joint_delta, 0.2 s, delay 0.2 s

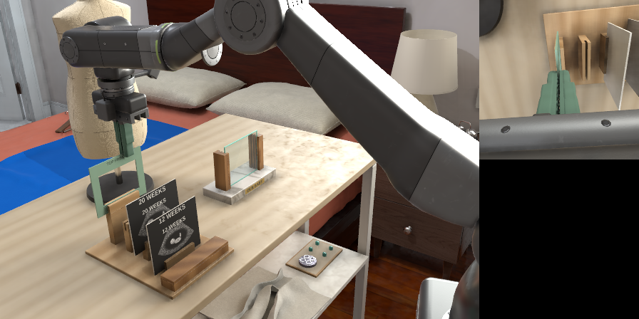R joints 11 63 31 0 86 -83, 754 -199 977, 0 0 -100, -95 30 0, 1. Torso joints 455. Camera 202 594 1374, 33 -85 -42, -94 -34 -4

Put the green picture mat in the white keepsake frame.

R517481474503545483499
